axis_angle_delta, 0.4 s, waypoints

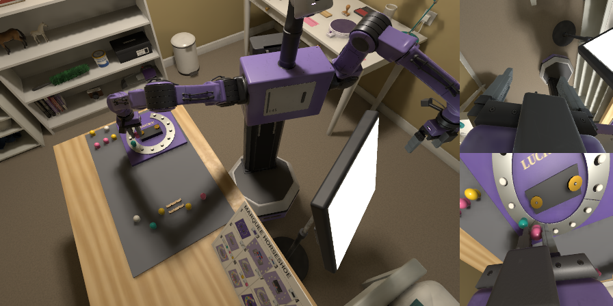R -8 -673 109, 0 1 -100, -5 100 1, 24. L 439 391 307, 0 0 -100, 0 -100 0, 94. Base. Camera 834 -356 1060, -56 8 -83, 19 98 -3

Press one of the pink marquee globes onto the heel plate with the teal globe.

right position: -8.5 -5.2 -1.8; rotation: -0.81 0.56 0.15 0.5; gripper: 0.1
left position: 0.0 0.0 0.0; rotation: 0.95 -0.32 0.04 0.1
base: 0.0 0.0 0.0
